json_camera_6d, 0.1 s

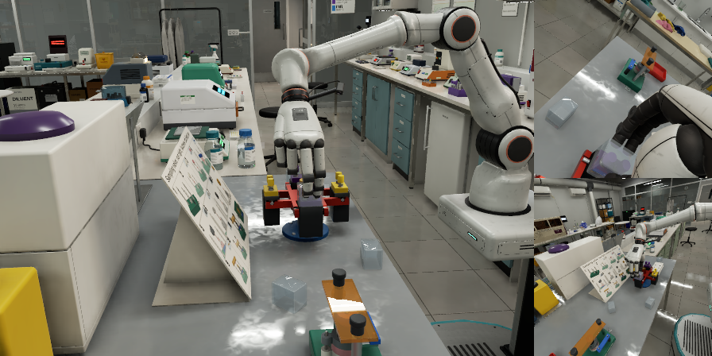R 99 18 1113, 4 95 31, 4 31 -95, 34, tips 21 38 176, 34 93 178, 9 93 177, -14 60 80, -31 59 72. Base. Camera 1374, -2 -95 -31
{"arm": {"position": [0.099, 0.018, 1.113], "rotation": [0.998, -0.052, 0.025, 0.040, 0.313, -0.949], "gripper": 0.034, "thumb": [0.021, 0.038, 0.176], "index": [0.034, 0.093, 0.178], "middle": [0.009, 0.093, 0.177], "ring": [-0.014, 0.060, 0.080], "little": [-0.031, 0.059, 0.072]}, "base": [0.000, 0.000, 0.000]}

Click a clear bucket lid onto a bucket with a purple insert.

{"arm": {"position": [0.100, 0.032, 1.119], "rotation": [0.998, -0.058, 0.025, 0.042, 0.317, -0.947], "gripper": 0.020, "thumb": [0.025, 0.080, 0.161], "index": [0.031, 0.070, 0.171], "middle": [0.008, 0.076, 0.170], "ring": [-0.014, 0.061, 0.079], "little": [-0.030, 0.059, 0.072]}, "base": [0.000, 0.000, 0.000]}
